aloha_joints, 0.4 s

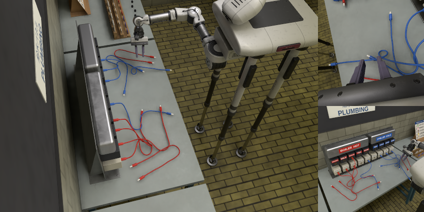R joints 91 100 -94 89 -48 83 -88, 647 -288 132, 8 52 -85, 99 -13 2, 30. Torso joints 663. Base. Camera 936 1148 1640, -17 -55 -82, -97 25 3
[1.585, 1.739, -1.645, 1.558, -0.843, 1.447, -1.544, 0.28, 0.663, 0.000, 0.000, 0.000]

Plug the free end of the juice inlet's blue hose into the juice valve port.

[1.655, 1.737, -1.617, 1.759, -0.922, 1.664, -1.904, 0.28, 0.663, 0.000, 0.000, 0.000]
